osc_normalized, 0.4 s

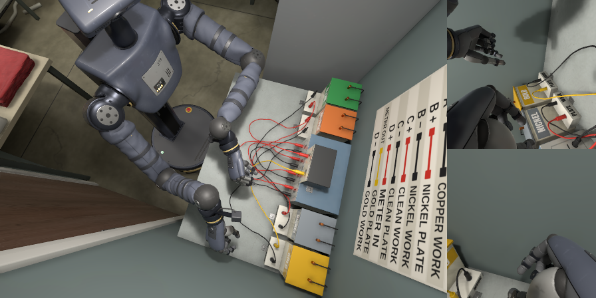R 630 -378 205, 57 8 -82, 14 -99 0, 11, tips 15 28 124, 15 66 126, 7 43 74, -10 40 66, -21 39 59. L 588 -157 205, 81 15 -57, -18 98 1, 12, tips 15 -28 124, 15 -66 126, 6 -44 74, -10 -40 66, -21 -39 59. Base. Camera 573 -275 975, -17 20 -97, 88 48 -5

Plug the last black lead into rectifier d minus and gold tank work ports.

done
